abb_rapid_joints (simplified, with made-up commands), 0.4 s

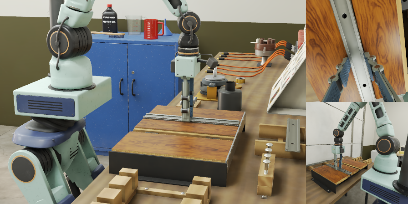R joints 11 19 21 128 -11 35 17, 396 52 94, 0 1 -100, 1 -100 -1, 36. Torso joints 388. Base. Camera 712 -1355 521, -28 92 -26, 96 29 0
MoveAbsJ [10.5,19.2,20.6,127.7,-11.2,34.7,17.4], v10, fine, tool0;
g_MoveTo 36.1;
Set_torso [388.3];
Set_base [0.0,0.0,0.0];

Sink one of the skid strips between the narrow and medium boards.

MoveAbsJ [9.9,19.4,20.2,127.8,-12.0,34.3,18.4], v10, fine, tool0;
g_MoveTo 0.7;
